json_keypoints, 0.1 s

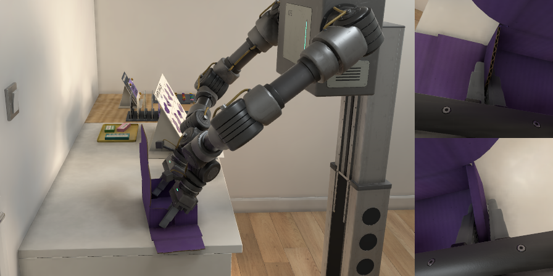R 536 -127 30, 61 0 -79, 2 -100 2, 14. L 534 84 18, 57 1 -82, 3 -100 0, 2. Base. Camera 680 1499 745, -18 -93 -31, -98 18 1
{"right": {"points": [462.9, -126.4, 125.2, 535.7, -109.5, 29.8, 536.5, -143.6, 30.5]}, "left": {"points": [465.2, 82.6, 116.4, 534.3, 73.2, 18.2, 533.8, 95.5, 18.2]}, "base": [0.0, 0.0, 0.000]}

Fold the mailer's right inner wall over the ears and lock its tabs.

{"right": {"points": [464.5, -126.7, 112.3, 537.2, -110.4, 16.8, 538.3, -144.3, 17.9]}, "left": {"points": [466.7, 84.1, 108.4, 534.4, 75.3, 9.2, 533.9, 95.6, 9.2]}, "base": [-0.1, 0.0, 0.000]}
